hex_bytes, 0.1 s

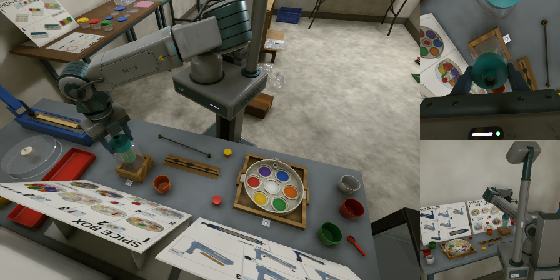R -300 462 373, 1 100 0, 65 0 76, 58. Base. Camera 626, -3 77 63, 100 4 0

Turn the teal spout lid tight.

7F78038017FE7F5A9484D800800800
